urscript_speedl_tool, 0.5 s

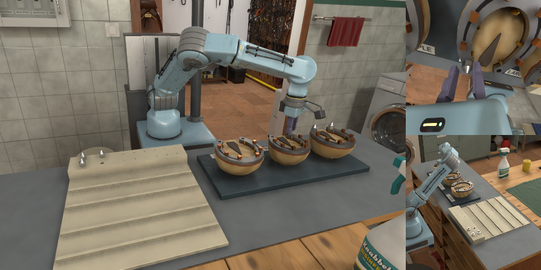R 304 365 815, 0 100 1, -64 1 -77, 28. Base. Camera 486, 1 44 90, 100 -3 0

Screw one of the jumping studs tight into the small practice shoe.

speedl(in_tool([0.001, -0.002, 0.000, 0.00, 0.00, -0.11]), a=5)
rq_move(255)
set_base([0.000, 0.000, 0.000])
